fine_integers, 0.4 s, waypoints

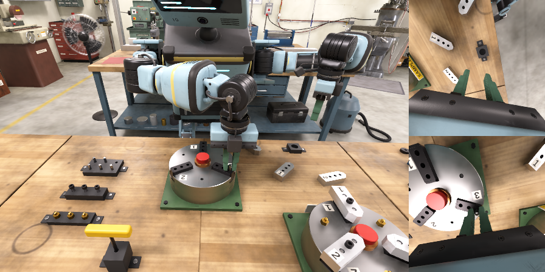R 584 37 106, -1 0 -100, 6 100 0, 12. L 411 345 171, 0 0 -100, -83 56 0, 34. Base. Camera 1016 -58 480, -84 5 -54, 5 100 2
58424,3705,10646,-984,-31345,10,1206,41051,34485,17099,14795,-27690,62,3387,0,0,0

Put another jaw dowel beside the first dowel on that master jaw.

58428,3702,11242,-981,-31335,9,2150,41056,34483,17097,14794,-27690,62,3387,-7,20,0
